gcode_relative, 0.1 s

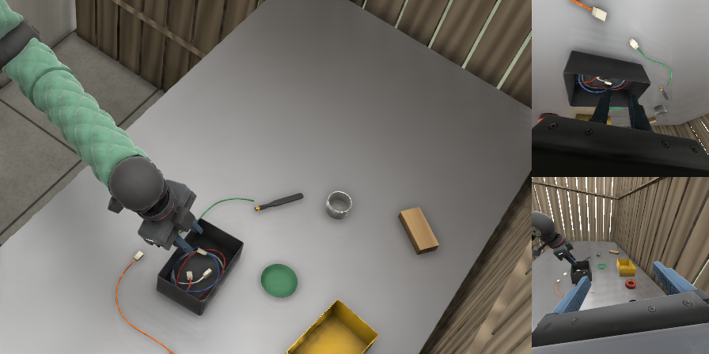R 863 19 243, 28 96 -7, 91 -24 33, 110. L 718 399 92, 37 33 -87, -24 94 25, 30. Camera 1108 -235 1405, -23 52 -82, 79 59 16

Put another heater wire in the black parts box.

T2 G91 G1 X-7.4 Y-4.1 Z-0.9 A-0.3 B-2.1 C-7.6 S29.8
